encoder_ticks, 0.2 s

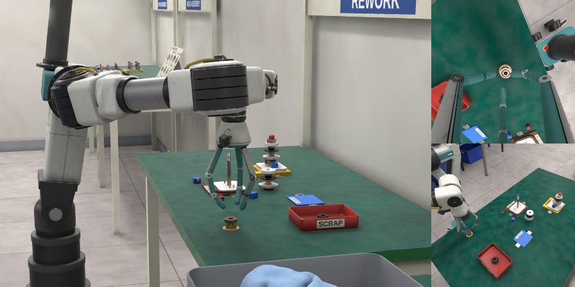R joints 112 56 -104 122 -85 84 126, 422 -173 64, 1 0 -100, -48 88 0, 39, tips 0 -26 199, 23 13 200, -23 13 199. Torso joints 249. Camera -47 -1779 533, 25 95 -19, 97 -26 0
3324,2686,867,3433,1086,3006,3481,39,0,-26,199,23,13,200,-23,13,199,249

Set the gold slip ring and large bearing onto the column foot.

3305,2689,855,3446,1067,2989,3491,40,0,-26,199,23,13,200,-22,13,200,249
